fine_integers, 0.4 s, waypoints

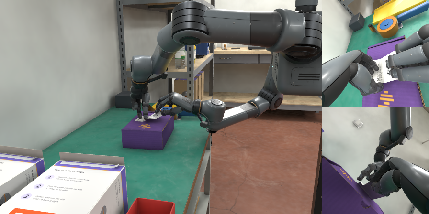R 550 10 876, 88 -1 -48, 47 22 86, 0, tips 16 39 123, 24 52 124, 6 51 125, -14 43 56. L 610 25 858, -11 16 -98, -53 82 20, 35, tips 17 -21 123, 26 -73 125, 6 -73 125, -13 -40 66. Base. Camera 209 1071 1199, 29 -92 -27, -96 -29 -3
54985,972,87565,13627,16921,7980,0,1624,3939,12312,2395,5215,12405,560,5098,12475,-1358,4304,5627,60987,2491,85751,8696,-29397,-2870,3515,1706,-2105,12336,2587,-7267,12456,560,-7273,12473,-1313,-4044,6622,0,0,0

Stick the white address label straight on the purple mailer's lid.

54988,964,87566,13628,16921,7981,0,1833,4515,12122,2394,4802,12299,560,4808,12384,-1342,4261,5662,61001,2493,85035,8705,-29408,-2864,3499,1712,-2077,12339,2579,-7268,12509,560,-7291,12479,-1312,-4051,6593,1,0,2
